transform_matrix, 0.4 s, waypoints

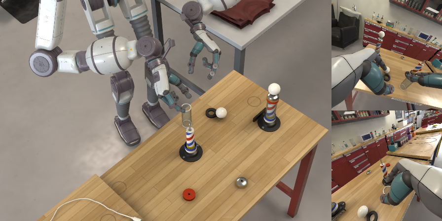R 608 -54 134, 56 46 -69, 64 -77 1, 33, tips 21 21 153, 22 95 155, 9 54 93. L 520 81 144, 43 -64 -64, -83 -56 0, 39, tips 22 -17 154, 21 -98 155, 9 -54 93. Base. Camera 1676 -664 1565, -57 28 -77, 51 86 -6
right matrix: 0.525 0.642 0.558 0.608 0.446 -0.766 0.462 -0.054 0.724 0.006 -0.689 0.134; gripper: 0.033; thumb: 0.021 0.021 0.153; index: 0.022 0.095 0.155; middle: 0.009 0.054 0.093
left matrix: 0.358 -0.831 0.426 0.520 -0.533 -0.557 -0.637 0.081 0.766 0.001 -0.642 0.144; gripper: 0.039; thumb: 0.022 -0.017 0.154; index: 0.021 -0.098 0.155; middle: 0.009 -0.054 0.093
base: 0.000 0.000 0.000

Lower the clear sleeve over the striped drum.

right matrix: 0.526 0.642 0.558 0.608 0.446 -0.767 0.462 -0.056 0.724 0.006 -0.690 0.104; gripper: 0.030; thumb: 0.021 0.025 0.153; index: 0.022 0.091 0.155
left middle: 0.009 -0.055 0.092
